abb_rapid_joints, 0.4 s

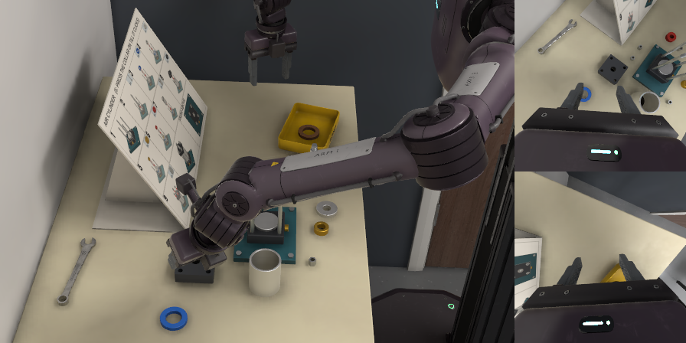R joints 99 52 -128 102 -58 -1 -158, 448 -283 935, 0 0 -100, -91 -43 0, 70. L joints 99 66 -125 83 -36 26 -122, 559 350 989, 28 -45 -84, -84 -54 0, 62. Torso joints 849. Base. Camera 424 1305 1995, 2 -76 -65, -100 -4 2
T_ROB_R: MoveAbsJ [98.9,52.3,-127.9,101.8,-58.5,-0.9,-157.6], vmax, fine, tool0;
T_ROB_R: g_MoveTo 70.3;
T_ROB_L: MoveAbsJ [98.7,65.9,-125.1,83.3,-36.1,25.9,-121.9], vmax, fine, tool0;
T_ROB_L: g_MoveTo 61.7;
Set_torso [848.9];
Set_base [0.0,0.0,0.0];

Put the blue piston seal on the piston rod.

T_ROB_R: MoveAbsJ [99.0,52.3,-127.9,101.9,-58.5,-0.9,-157.6], vmax, fine, tool0;
T_ROB_L: MoveAbsJ [84.3,55.4,-125.2,60.8,-25.9,37.3,-125.8], vmax, fine, tool0;
Set_base [-0.1,-0.1,0.0];
